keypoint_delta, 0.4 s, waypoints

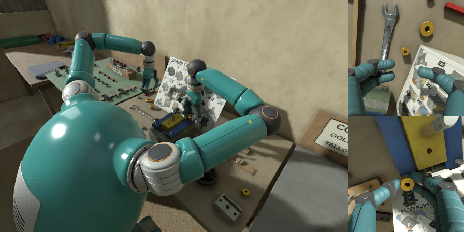R 90 494 643, 0 100 3, -49 -3 87, 15, tips 0 -16 145, 12 16 146, -12 16 146. L -120 495 873, 0 100 0, 48 0 87, 36, tips 0 28 130, 12 -26 131, -12 -26 130. Base. Camera 1453, 1 61 79, 100 -2 0

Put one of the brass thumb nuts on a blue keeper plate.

R495502500483500510529501488t500514494i500488495m500488495 L500500500t500501500i500500500m500501500 B500500500
